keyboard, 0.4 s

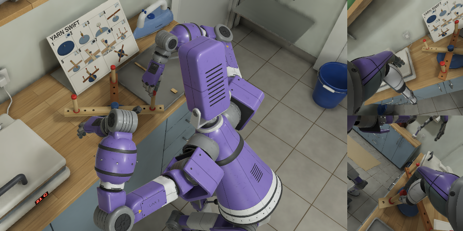R 16 1260 1065, 0 100 -1, -51 -1 -86, 9, tips 15 29 124, 15 61 125, 7 45 63, -10 42 56. L -156 1129 740, 0 100 0, 87 0 -50, 96, tips 15 12 123, 21 -106 124, 4 -106 125, -13 -107 122. Base. Camera 1465, 6 80 60, 100 -8 0

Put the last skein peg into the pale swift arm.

R> f8 x9
